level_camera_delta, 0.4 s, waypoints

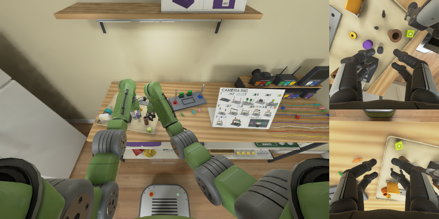R -61 665 447, 0 100 -1, -100 0 -3, 32, tips 18 -24 147, 18 24 147, -18 24 147, -18 -24 147. L -196 660 472, 1 100 0, 36 0 -93, 40, tips 19 28 146, 18 -28 147, -18 -27 147, -18 27 146. Base. Head 0 52. Camera 1623, 0 79 61, 100 0 0

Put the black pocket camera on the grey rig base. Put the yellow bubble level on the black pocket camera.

R439544475500464500501t500500500i500500500m500500500r500500500 L434505514499428500499t500500500m500499500r500501500 B500500500
